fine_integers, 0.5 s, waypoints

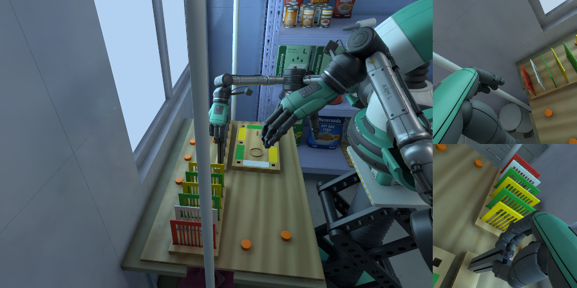R 545 -138 165, 1 0 -100, 12 99 0, 19, tips 14 28 124, 24 62 126, 6 63 125, -9 40 62, -21 40 56. L 349 199 418, 0 0 -100, -98 -18 0, 96, tips 15 12 123, 21 -106 124, 4 -106 125, -13 -107 122, -28 -104 102. Base. Camera 454 707 754, 11 -80 -59, -99 -12 -1
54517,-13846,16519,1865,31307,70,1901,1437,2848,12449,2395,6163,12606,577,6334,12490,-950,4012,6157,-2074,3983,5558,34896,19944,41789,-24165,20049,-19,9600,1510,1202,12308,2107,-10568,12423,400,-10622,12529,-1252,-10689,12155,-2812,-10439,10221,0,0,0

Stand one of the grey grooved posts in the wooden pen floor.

46026,-14413,19501,1370,31424,-32,421,1689,4522,12001,2243,5035,12196,613,5628,12187,-1042,4099,5750,-2106,4061,5232,34866,19945,41796,-24163,20048,-24,9600,1510,1202,12308,2107,-10567,12423,400,-10621,12530,-1252,-10690,12154,-2812,-10438,10221,0,0,0
